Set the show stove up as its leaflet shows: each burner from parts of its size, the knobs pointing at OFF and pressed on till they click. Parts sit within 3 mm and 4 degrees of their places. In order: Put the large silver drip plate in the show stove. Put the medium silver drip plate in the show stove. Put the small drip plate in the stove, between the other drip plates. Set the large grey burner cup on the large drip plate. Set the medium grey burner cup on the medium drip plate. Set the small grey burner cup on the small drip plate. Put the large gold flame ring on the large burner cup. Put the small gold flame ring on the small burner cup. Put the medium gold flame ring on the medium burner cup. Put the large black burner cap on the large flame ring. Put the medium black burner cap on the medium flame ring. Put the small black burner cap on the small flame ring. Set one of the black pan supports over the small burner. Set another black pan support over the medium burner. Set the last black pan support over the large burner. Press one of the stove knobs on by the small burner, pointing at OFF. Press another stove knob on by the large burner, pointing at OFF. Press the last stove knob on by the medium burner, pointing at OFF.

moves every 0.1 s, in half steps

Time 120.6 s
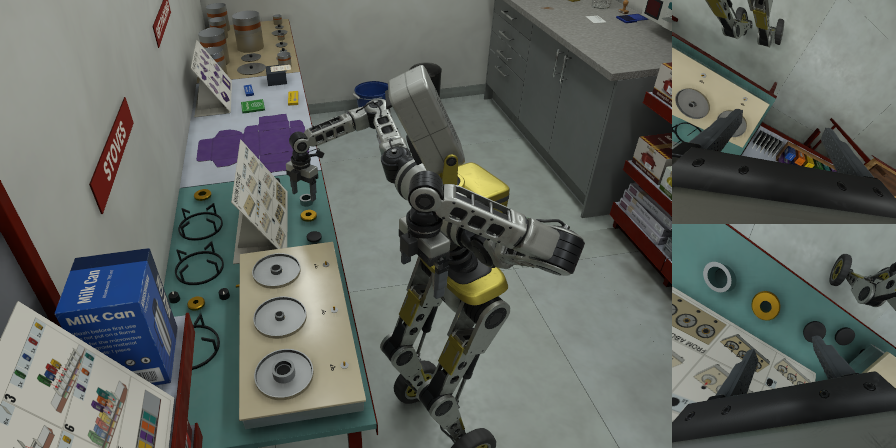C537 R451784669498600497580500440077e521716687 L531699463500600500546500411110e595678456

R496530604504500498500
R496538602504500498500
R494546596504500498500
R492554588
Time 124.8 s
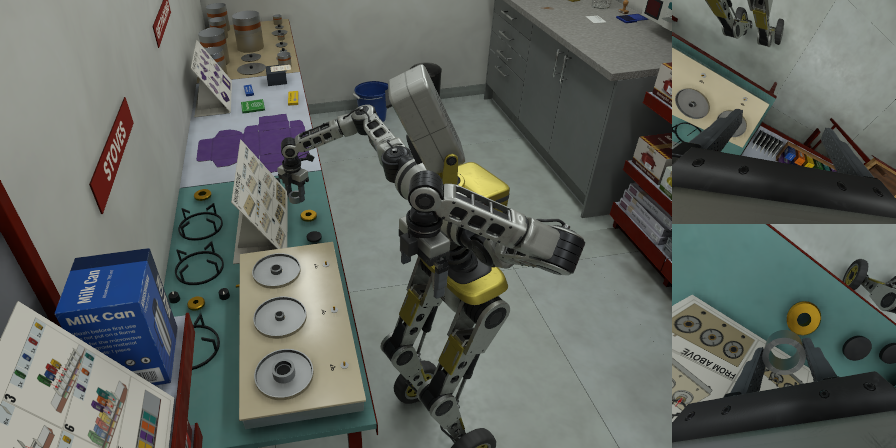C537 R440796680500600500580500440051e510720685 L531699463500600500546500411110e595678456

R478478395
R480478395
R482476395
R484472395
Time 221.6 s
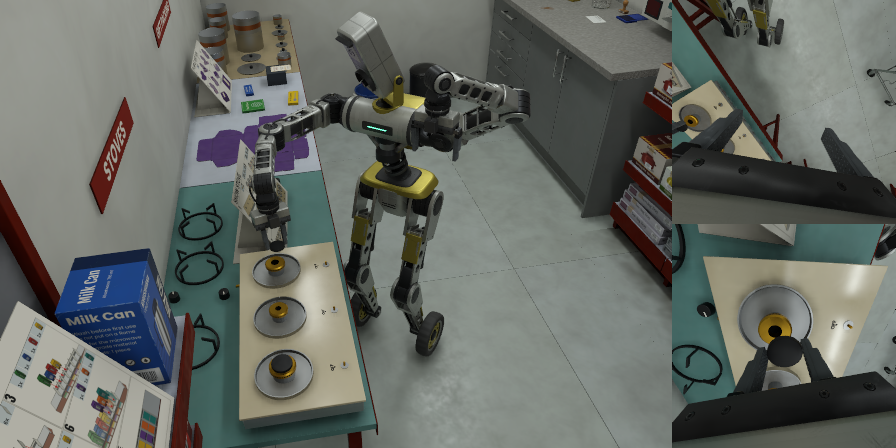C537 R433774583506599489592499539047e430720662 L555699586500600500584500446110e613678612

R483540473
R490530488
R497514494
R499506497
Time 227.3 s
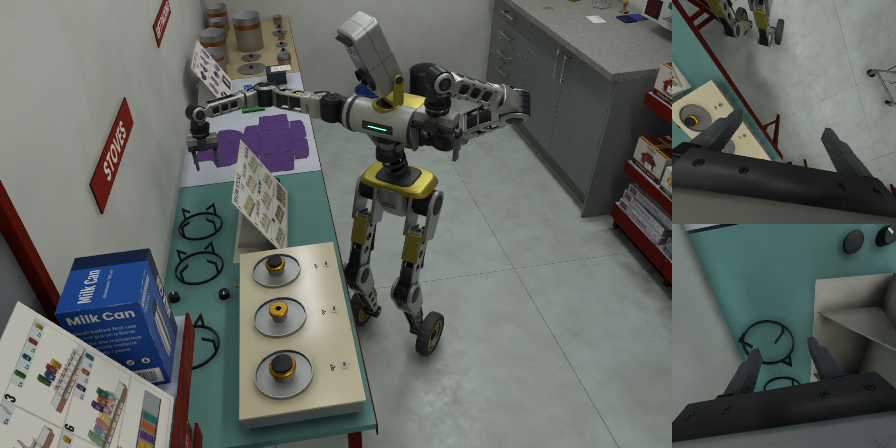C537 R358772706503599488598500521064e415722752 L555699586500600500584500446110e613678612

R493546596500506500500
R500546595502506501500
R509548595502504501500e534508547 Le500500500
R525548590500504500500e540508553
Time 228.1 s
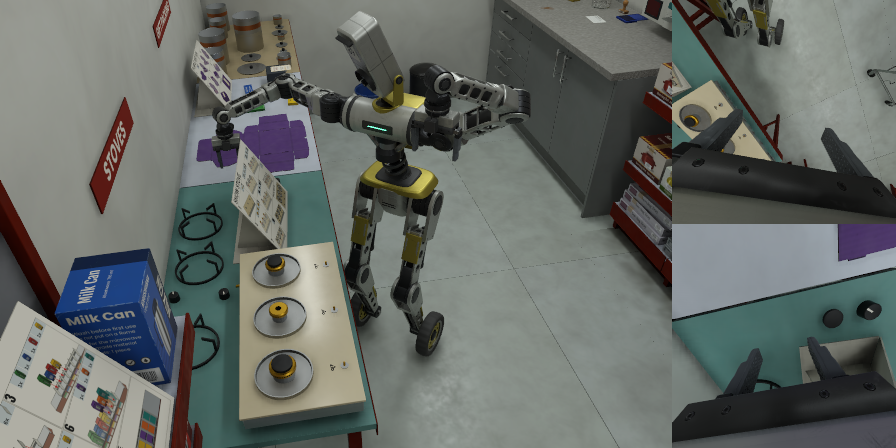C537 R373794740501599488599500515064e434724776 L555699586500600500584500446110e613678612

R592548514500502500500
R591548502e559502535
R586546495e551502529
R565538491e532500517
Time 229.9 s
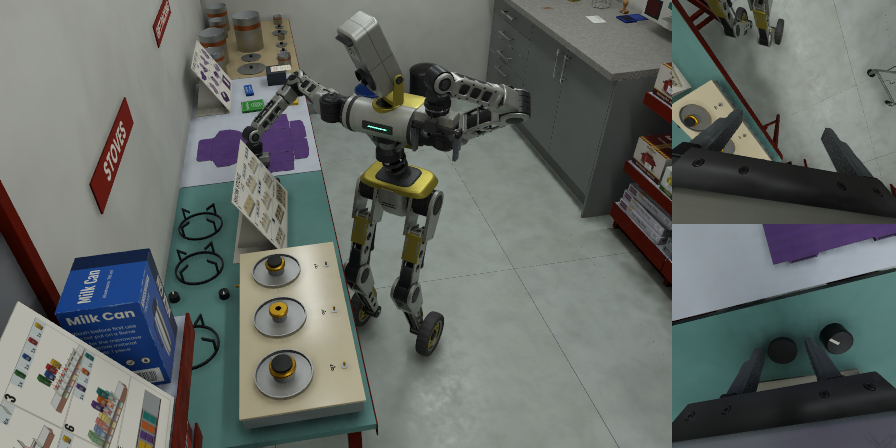C537 R397816740502599488599500514058e446725783 L555699586500600500584500446110e613678612

R502500501500500500460
R500500500500500500460
R500500500500500500460
R500500500500500500490
R500500500500500500490
R500500500500500500490
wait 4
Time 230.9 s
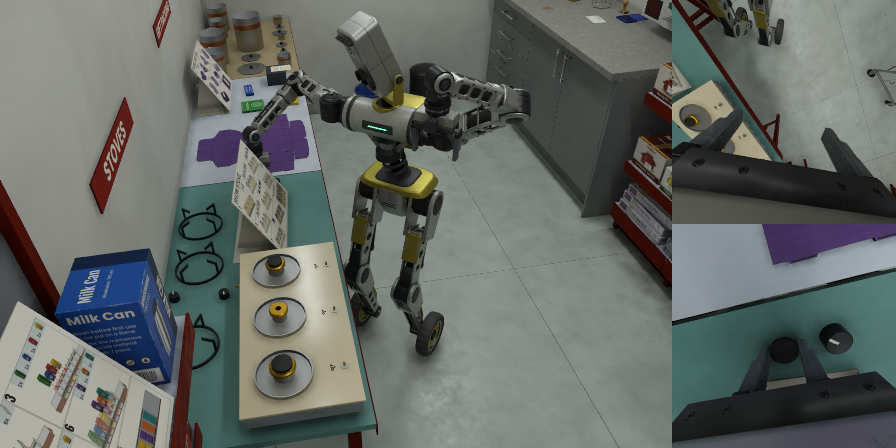C537 R397816740502599488599500514039e446725783 L555699586500600500584500446110e613678612

R499476502
R494450503e520494510
R479428510e518494509
R463416515e507492504
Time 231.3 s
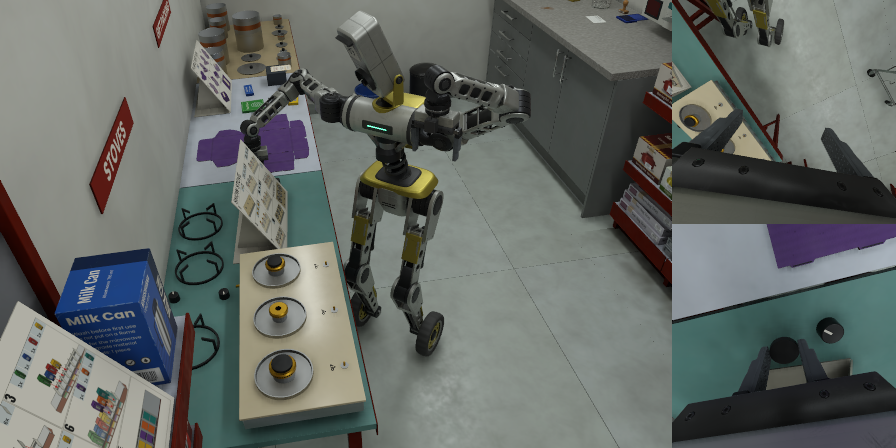C537 R395806741502599488599500514039e449724785 L555699586500600500584500446110e613678612

R454410515500504500500e496490500
R452406509500506500500
R453406500500506500500
R449406489500508500500
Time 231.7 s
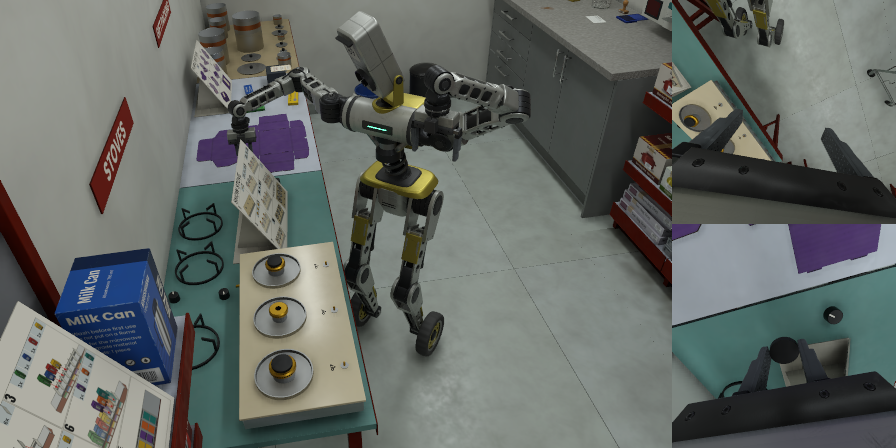C537 R385786743501599488599500510039e447721784 L555699586500600500584500446110e613678612

R448410478500510500500
R450416467500512500500
R451426447500514500500e442500461
R455438430500516500500e438506454
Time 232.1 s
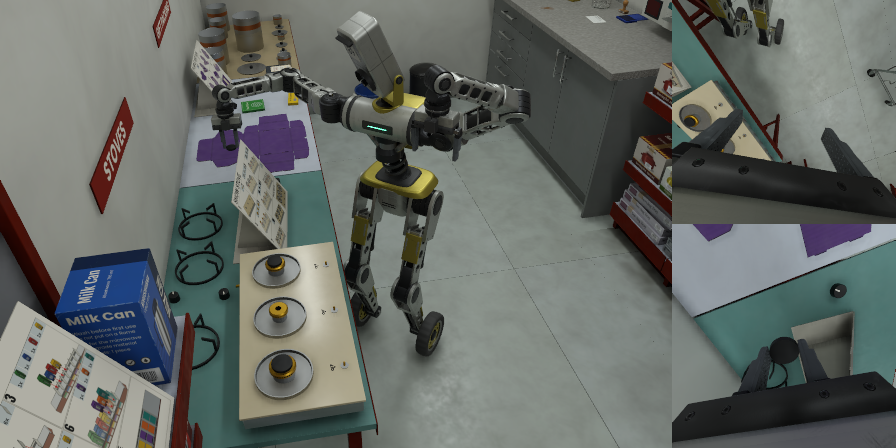C537 R374767735501599488600500501039e436720777 L555699586500600500584500446110e613678612

R464458414500518500500
R474474403500518500500
R482488396500518500500
R488498392500516500500
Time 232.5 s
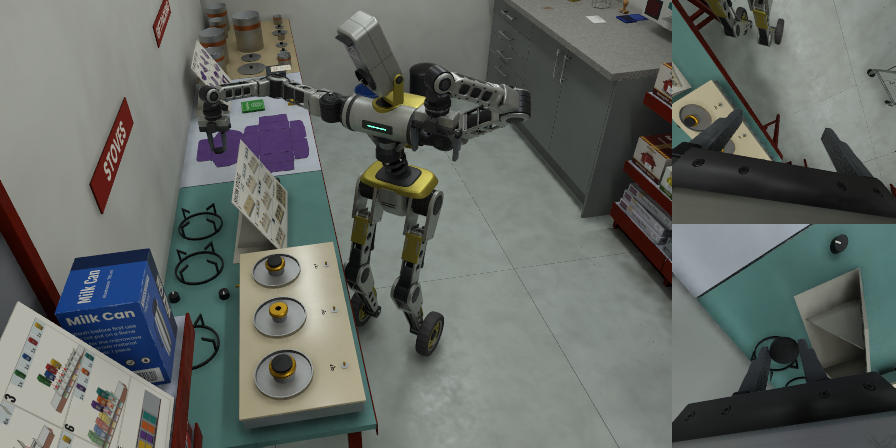C537 R368760715499599488599499488039e423720765 L555699586500600500584500446110e613678612

R493504393499514502500
R494504393499514502500
R497500393500514500500
R497494393500512500500
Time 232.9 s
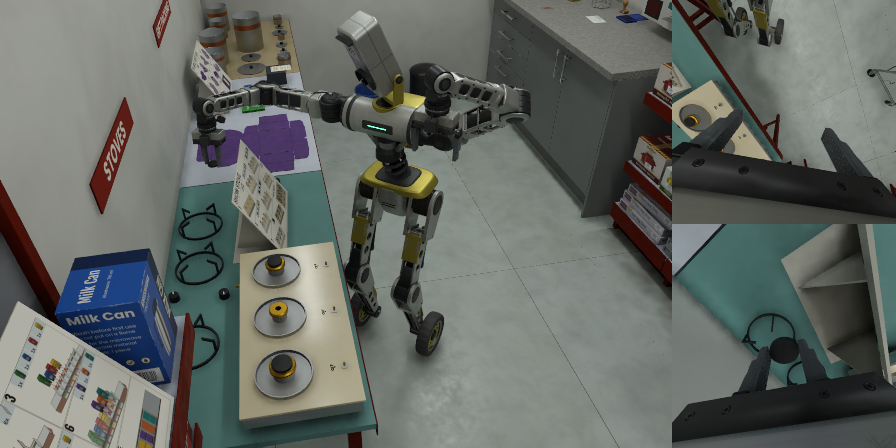C537 R366761691498599488597500477039e414721751 L555699586500600500584500446110e613678612

R498490395499510502500
R499490402499508502500
R499490420
R498492443
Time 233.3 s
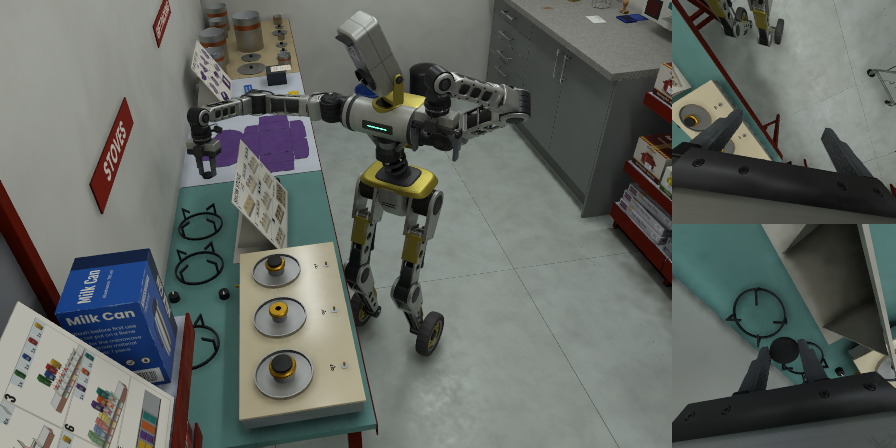C537 R366759670497599489596500471039e408722734 L555699586500600500584500446110e613678612

R498496470
R500498491
hold
hold
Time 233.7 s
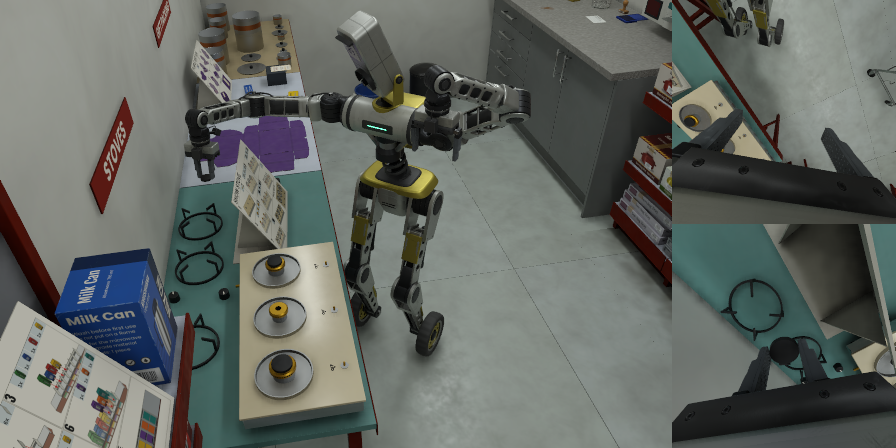C537 R366758666496599488596500472039e407722730 L555699586500600500584500446110e613678612

B500500501
B502500508
B505500521
B509500535
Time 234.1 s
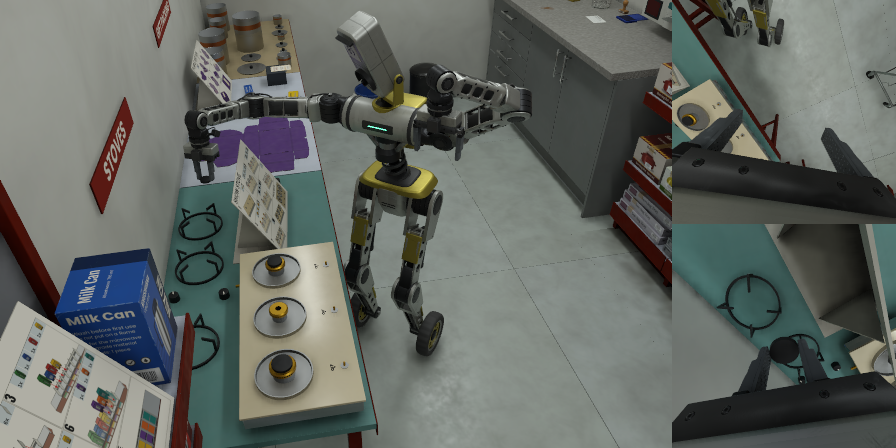C537 R366758661497599488597500474039e406722726 L557699586500600500586500449110e615678613

R500500496 B512501548
R500500496 L503500499 B515501559
B516501567
B517501571
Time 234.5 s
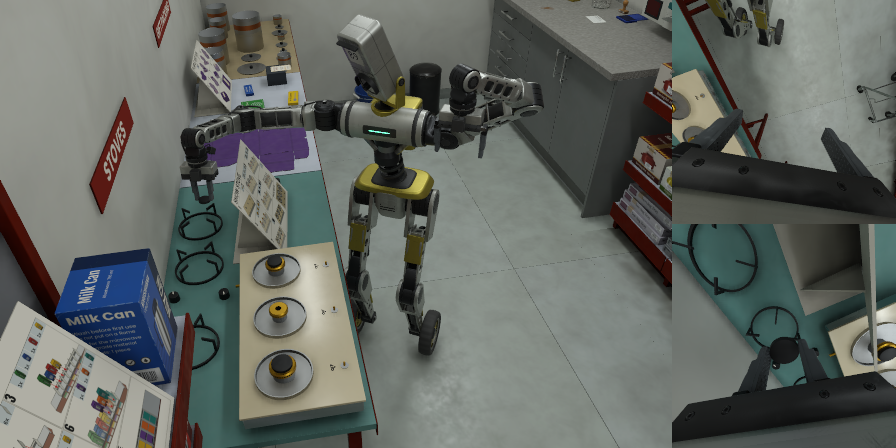C537 R372758627499599488600500491039e400722698 L574699587500600500593500464110e626678623

R500500500 Le499496507 B517501571
B517501569
B516501564
B514501555
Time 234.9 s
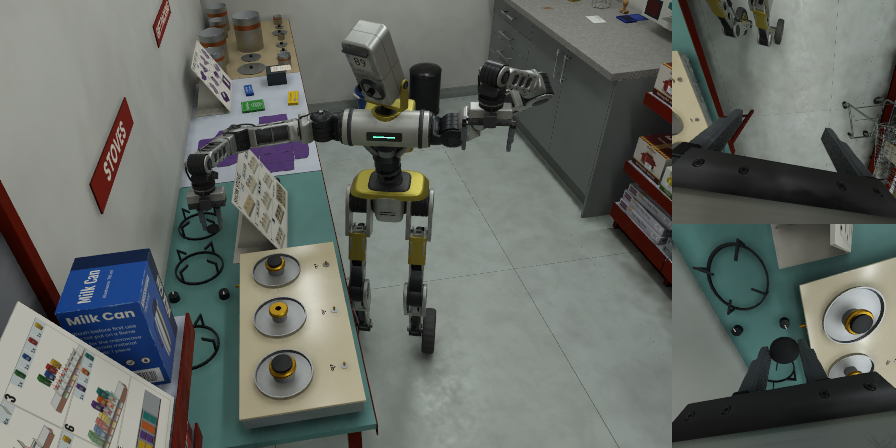C537 R385759592501599488599500510039e399722663 L590699590500600500598500482110e636678638

B510500544
B507500531
R498500504 B504500517
R496500505 L497500499
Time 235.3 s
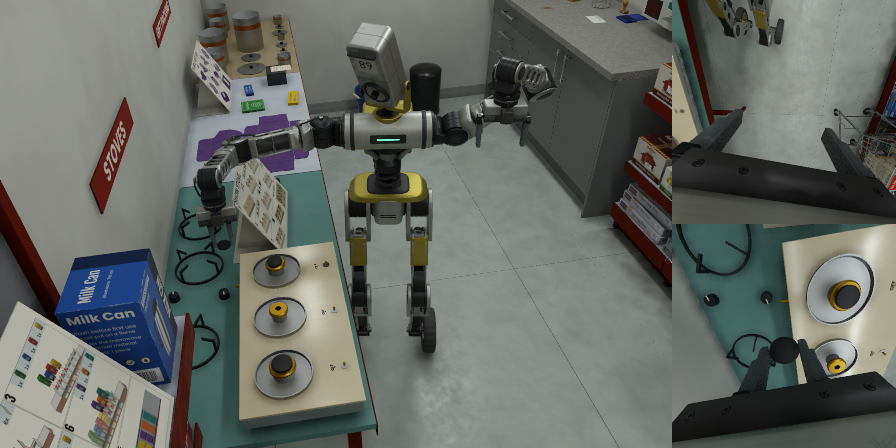C537 R398758570502599488597500522039e402722646 L601699594500600500600500494110e639678646

hold
hold
hold
hold
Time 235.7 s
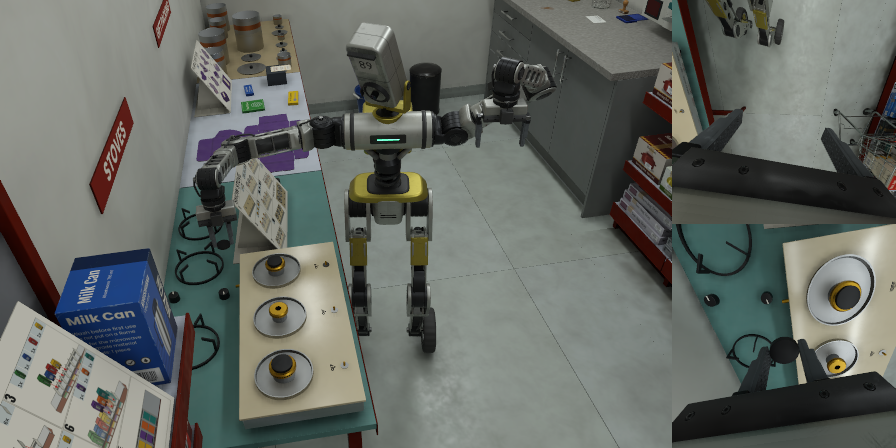C537 R397758571503599488597500522039e402722647 L601699594500600500600500494110e639677645

hold
hold
R516500485
R536502467
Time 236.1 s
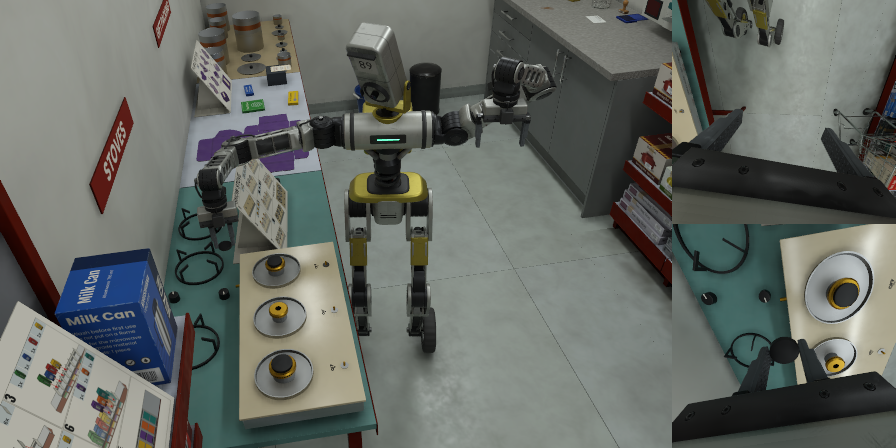C537 R399759569503599488597500522039e402722646 L601699594500600500600500494110e639677645

R553504449
R565506438
R571508432
R571510430
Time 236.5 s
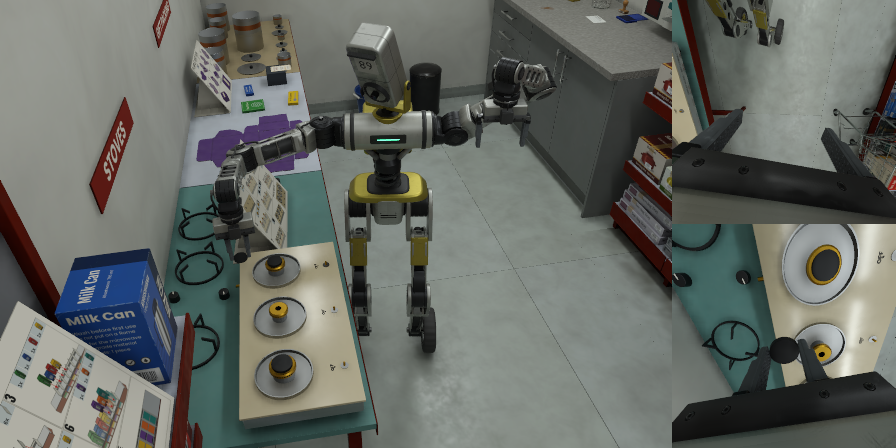C537 R414760555503599488597500522039e408723633 L601699594500600500600500494110e639677645

R572512427
R573516429
R569524431
R566534433
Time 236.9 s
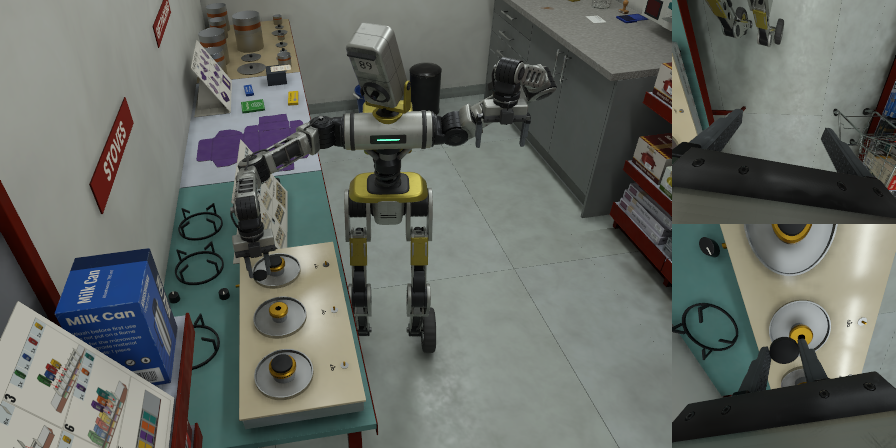C537 R429765540503599488597500522039e420724618 L601699594500600500600500494110e639677645

R559550440
R549558451
R528554470e534514475
R512542485e517512489
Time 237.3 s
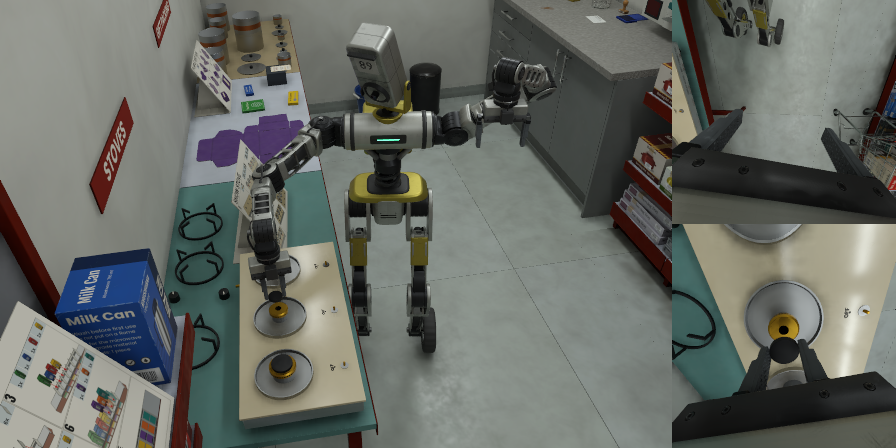C537 R438776531502599488597500522039e431727609 L601699594500600500600500494110e639677645

R504524495e505510497
R502512499e501502497
hold
hold
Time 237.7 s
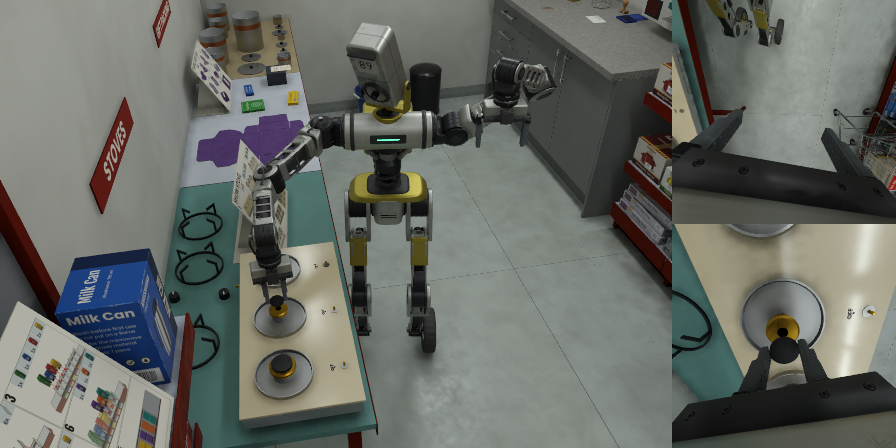C537 R438779530503599488597500522039e432728609 L601699594500600500600500494110e639677645

R500498500
hold
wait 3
R499512503
R498522508
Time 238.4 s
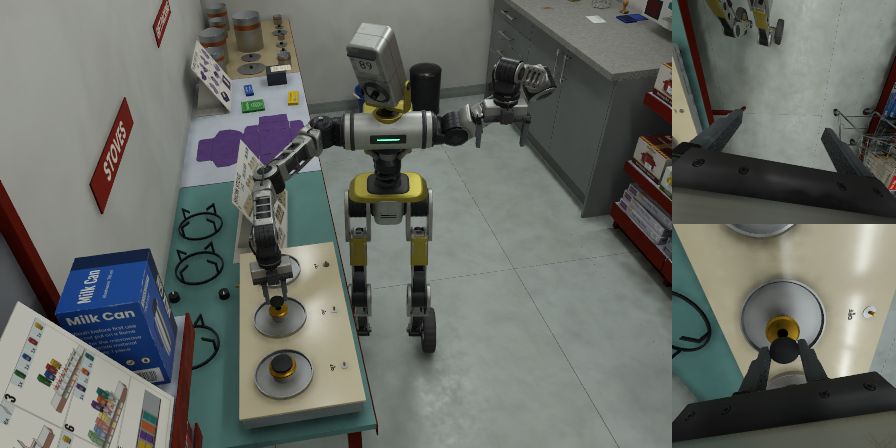C537 R438780531503599488597500522039e432729609 L601699594500600500600500494110e639677645

R498526508
R497526507
R501522504
R501518502
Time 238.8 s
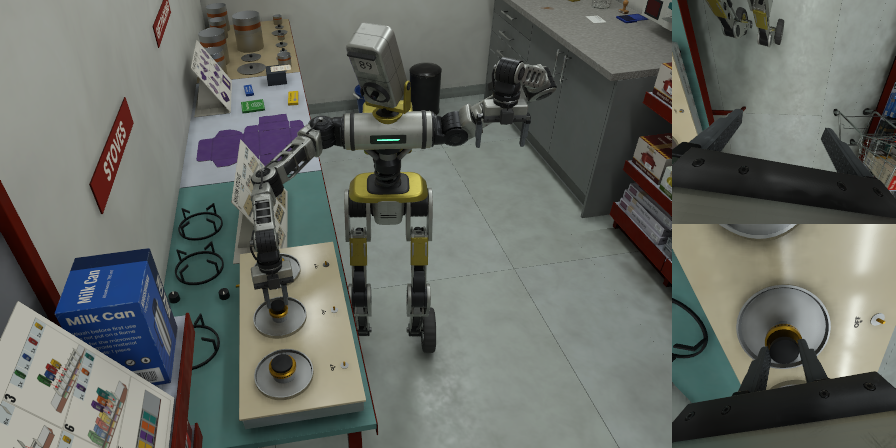C537 R438786532503599488597500522039e430732610 L601699594500600500600500494110e639677645

R500514500
R500512500
hold
hold
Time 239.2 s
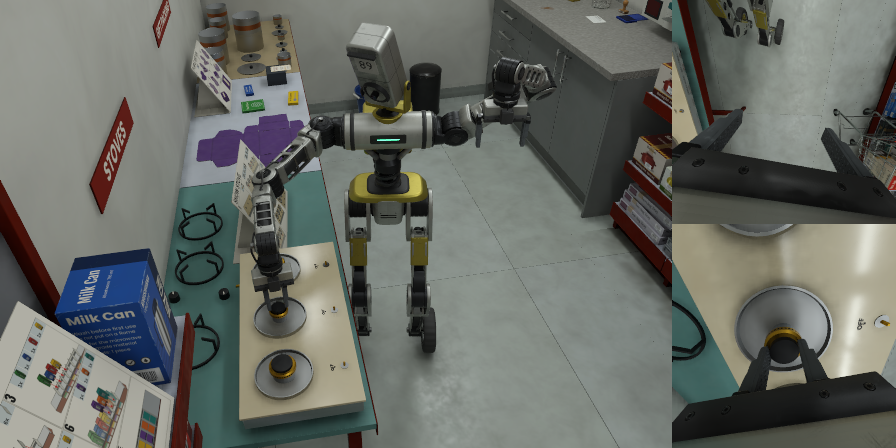C537 R438787532503599488597500522039e430733610 L601699594500600500600500494110e639677645

R500502500500500500518
hold
hold
hold
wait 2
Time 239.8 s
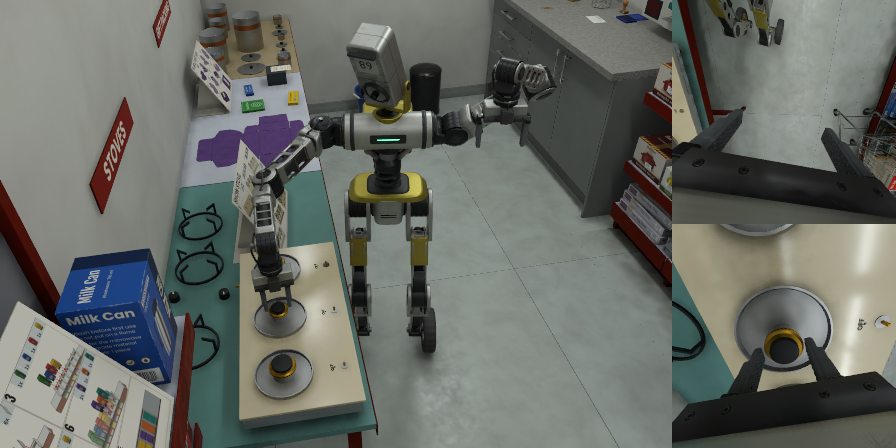C537 R438788532503599488597500522057e430733610 L601699594500600500600500494110e639677645

R498478501
R494452506
R478434521
R461432540502502499500
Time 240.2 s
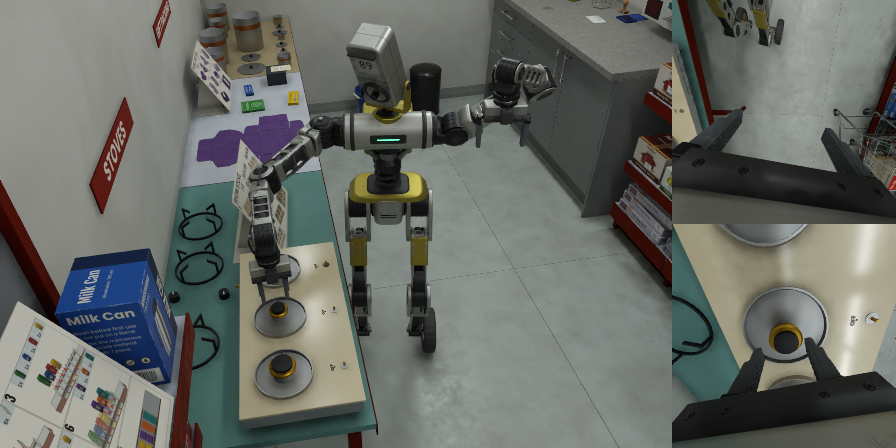C537 R436779534503599488597500522057e427729612 L601699594500600500600500494110e639677645

R446440557502506499500
R438454567503510501500
R433470573503512501500
R431480574503514501500
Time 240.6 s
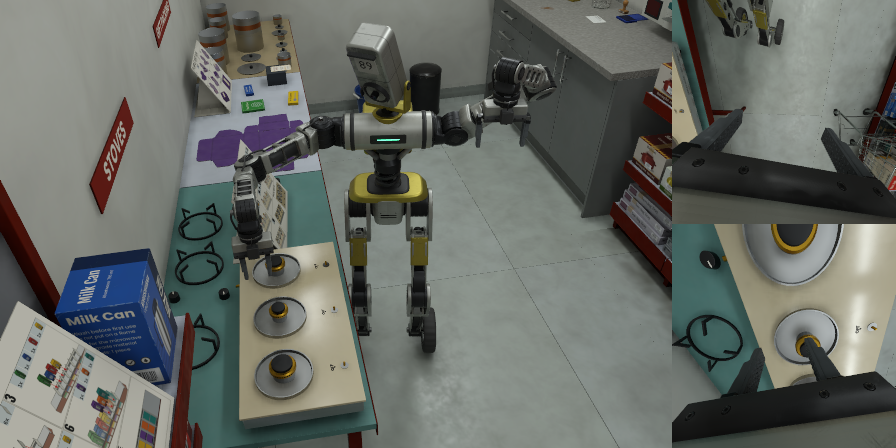C537 R423768548502599489599500516057e414726625 L601699594500600500600500494110e639677645

R430488576504516499500e451490571
R430492579504516499500
R429494578504518499500
R432496578504520499500
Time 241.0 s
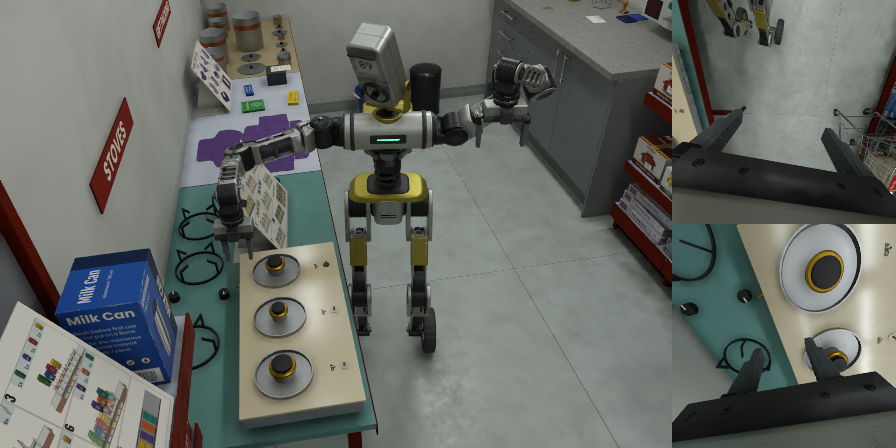C537 R409766563500600490600500505057e404725641 L601699594500600500600500494110e639677645

R432500578504522499500
R430502579504522499500
R429504578504522499500
R430508576504522499500
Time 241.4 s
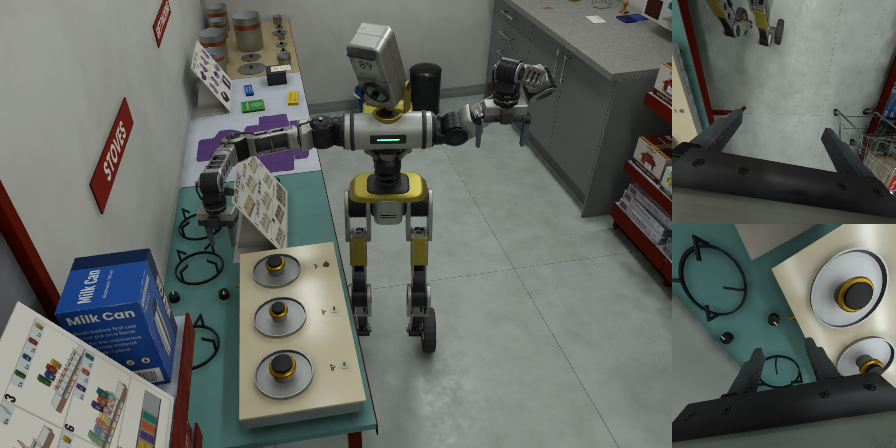C537 R394766580499600493599500488057e399724656 L601699594500600500600500494110e639677645

R432510578504520499500
R433514580504520499500
R435518580504520499500
R440524580504518499500
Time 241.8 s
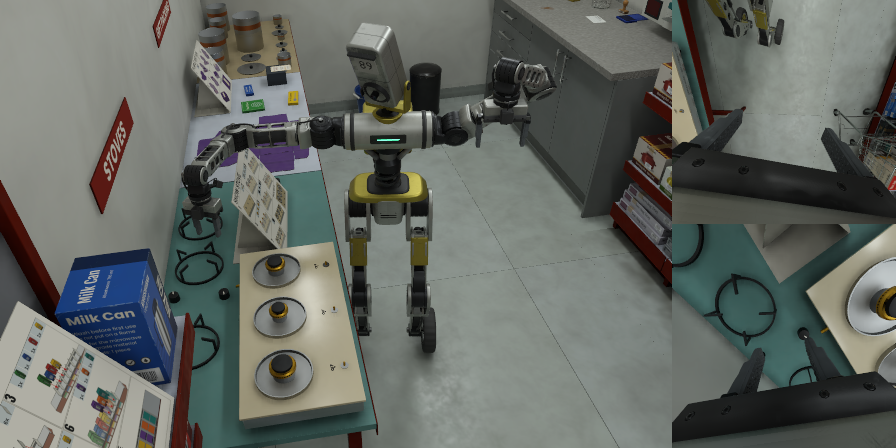C537 R377770600499600497596500471057e397722670 L601699594500600500600500494110e639677645

R445532581503518498500
R454540583503518498500
R463552582503516501500
R475562579503512501500e508492552
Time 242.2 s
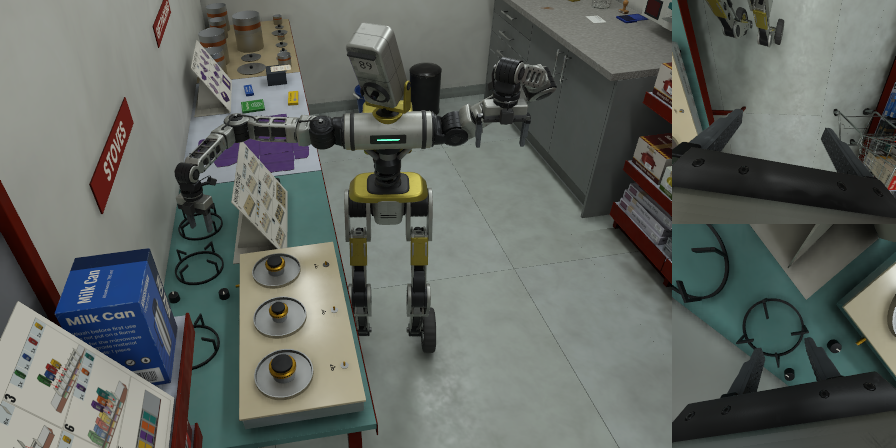C537 R367779618500600499591500459057e398718683 L601699594500600500600500494110e639677645

R489570567502510499500
R498574552
R503564534500504500500
R504546517500502500500
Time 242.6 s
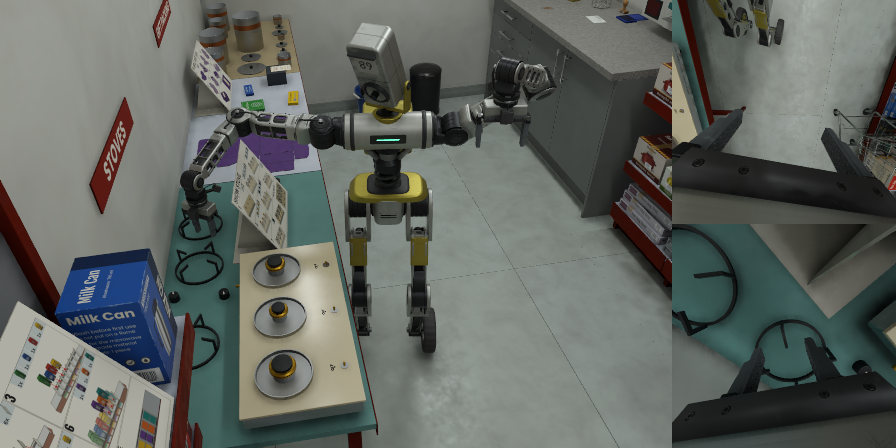C537 R366794629500600500589500454057e400717689 L601699594500600500600500494110e639677645

R503526508
R501512502
hold
hold
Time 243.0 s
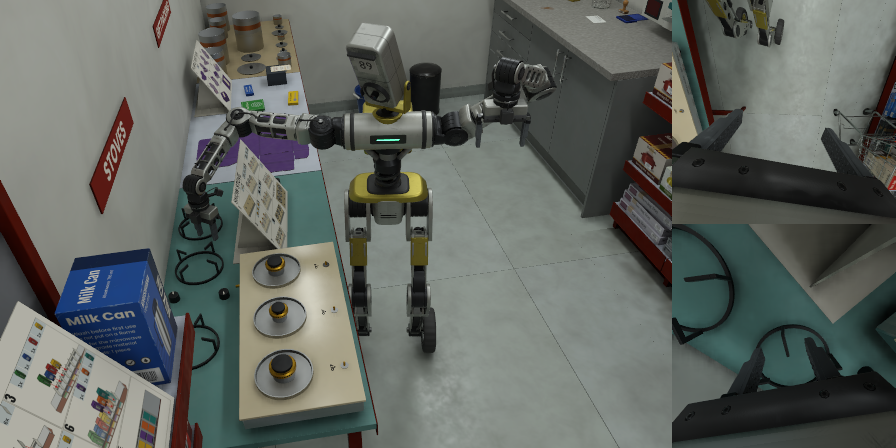C537 R366797630500600500589500454057e400718689 L601699594500600500600500494110e639677645

R500500500
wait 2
R501516502500500500470
R501534502
R500546500
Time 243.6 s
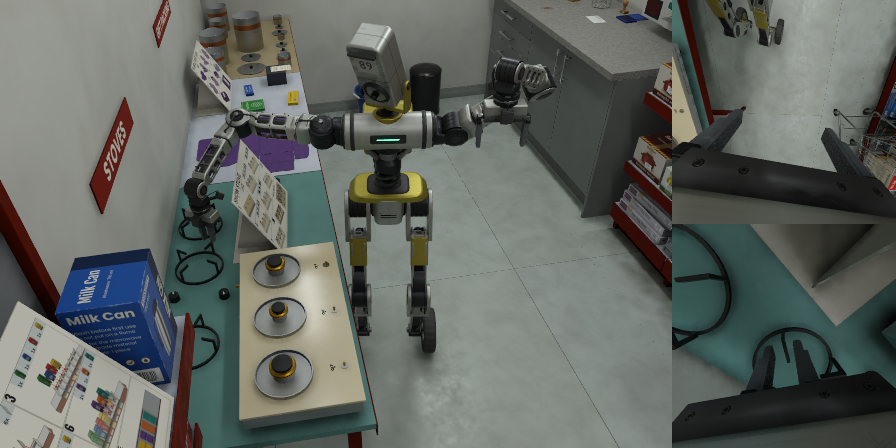C537 R366802630500600500589500454027e400718688 L601699594500600500600500494110e639677645

R502550499
R502542499
R500532500
R498518501
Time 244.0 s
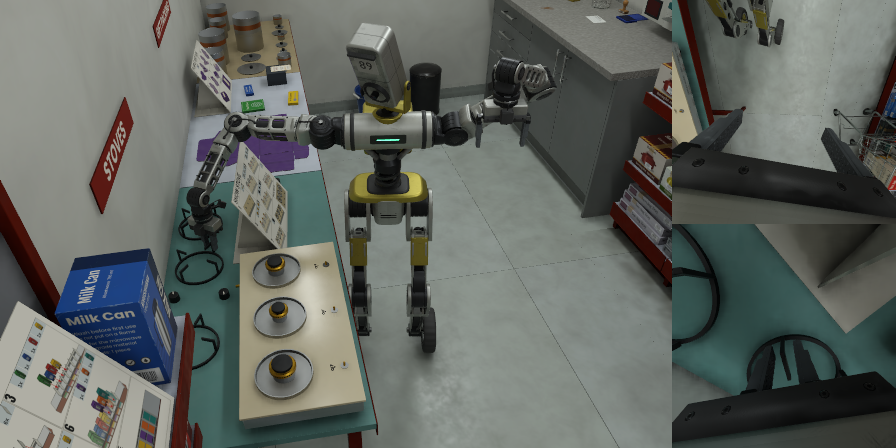C537 R366810630500600500589500454027e399719684 L601699594500600500600500494110e639677645

hold
hold
hold
R500500500500500500474
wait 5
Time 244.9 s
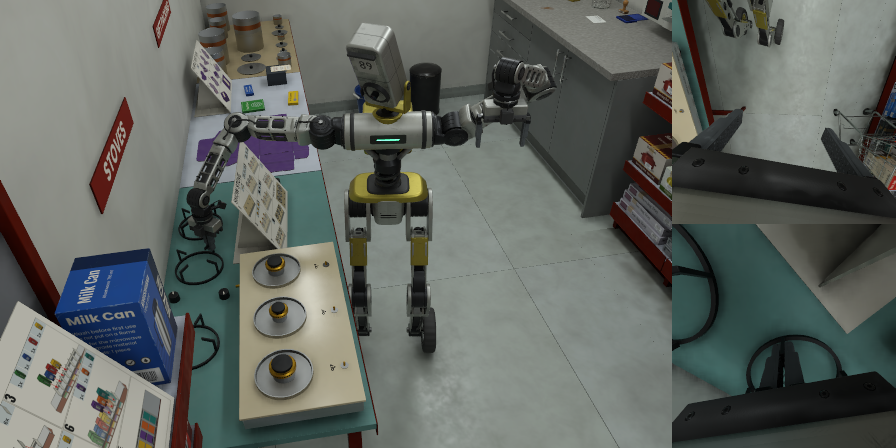C537 R366811630500600500589500454005e399720684 L601699594500600500600500494110e639677645

hold
hold
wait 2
R501476502
R503452498500498500500
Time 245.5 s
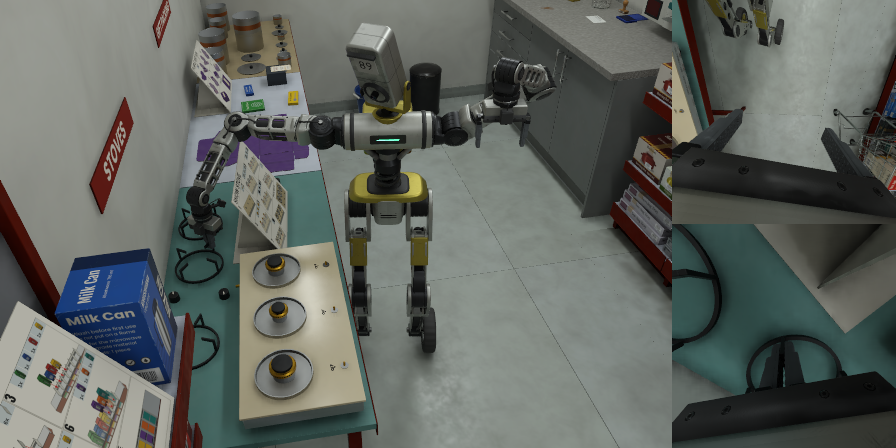C537 R366808631500600501589500454005e399719685 L601699594500600500600500494110e639678645

R506436472498492501500
R509432444498486501500
R510438420500480500500
R508450409500474500500
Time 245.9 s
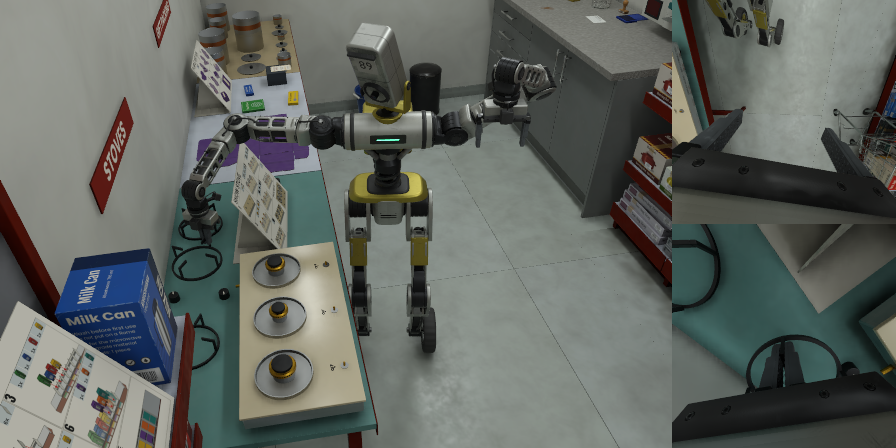C537 R368794617501600501594500465005e398720682 L601699594500600500600500494110e639677645

R504458404498470501500
R503462402497468502500
R503468405498466501500
R505472409498464501500
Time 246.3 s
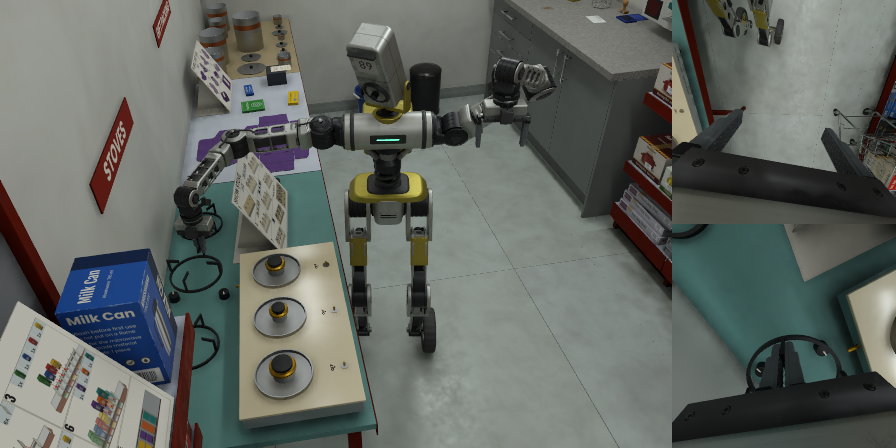C537 R369787597501600501600500490005e398725664 L601699594500600500600500494110e639677645

R506476415498464501500e513506417
R508478421497464499500e519498423
R514478426497464499500
R522480431498464501500
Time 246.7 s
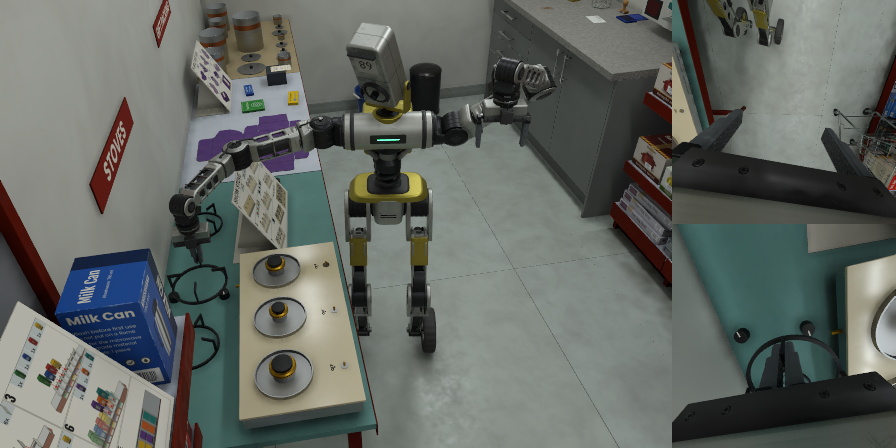C537 R372782580501600501598499518005e402726646 L601699594500600500600500494110e639677645

R528478434497466502500
R536476434497466502500
R545476437498464501500
R555474438499464498500
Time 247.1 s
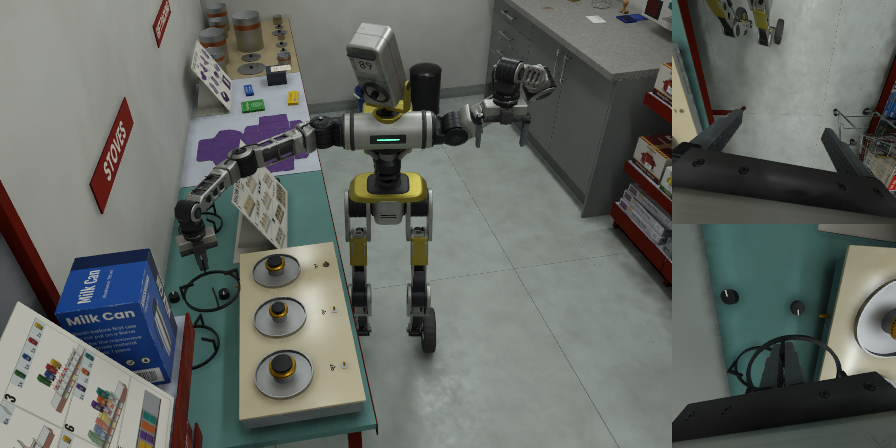C537 R380778566500600501590500544005e408725633 L601699594500600500600500494110e639677645

R563474440497464499500
R573472443497464499500
R582472446497468499500
R590474451499470498500
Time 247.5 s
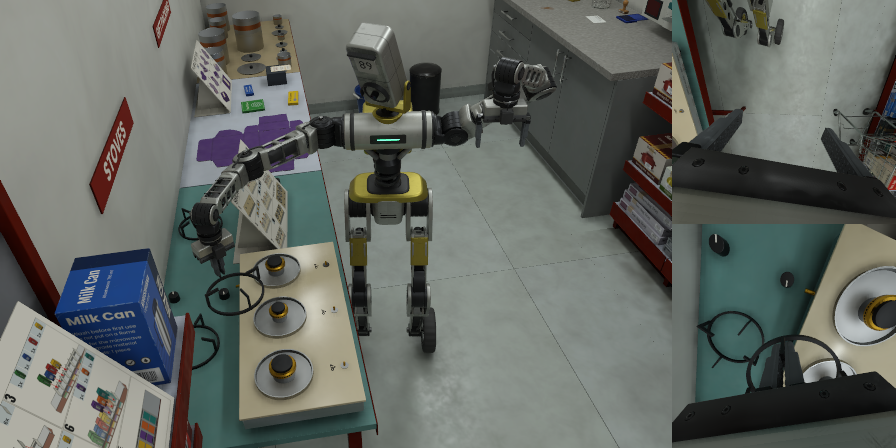C537 R397772553500600500576500566005e415723624 L601699594500600500600500494110e639677645

R594480458499472498500e526488471 Le500500500
R596488461499474498500e524492475
R592506466497478499500e524504475
R582526472499484498500e522514479
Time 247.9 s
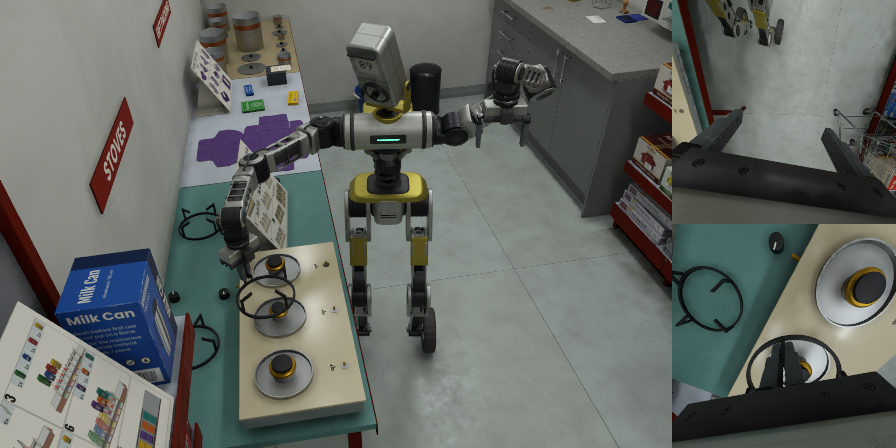C537 R417772545500600500562500578005e420722618 L601699594500600500600500494110e639677645

R555536481499492498500e517516482
R528534491e508516490
R511522498e501508497
R504512499
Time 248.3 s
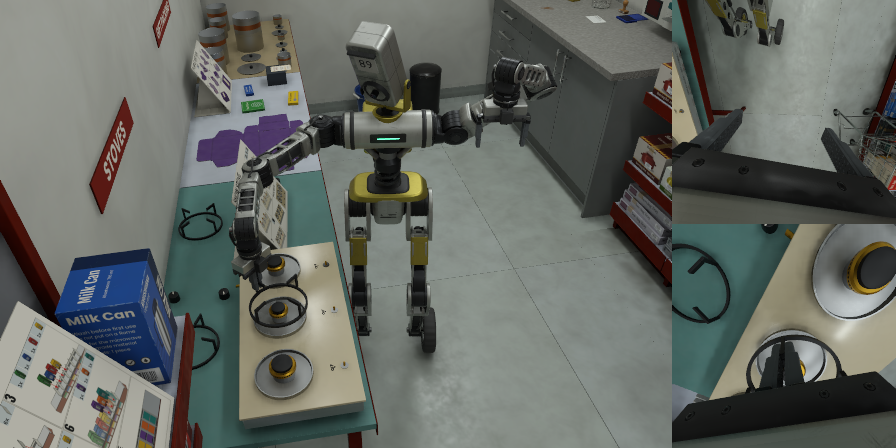C537 R423778543500600500560500580005e423725615 L601699594500600500600500494110e640677645

hold
hold
hold
hold
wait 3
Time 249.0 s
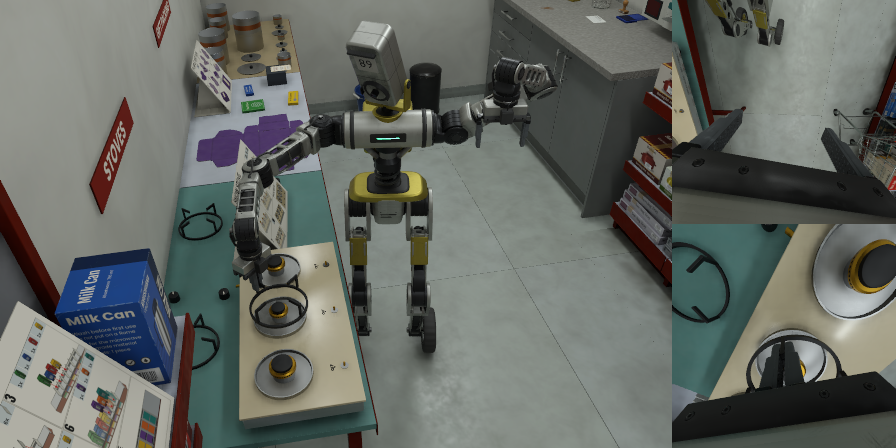C537 R423779543500600500560500580005e423725616 L601699594500600500600500494110e640677645

R497514499
R497528499
R497536499
R497534499499498498500
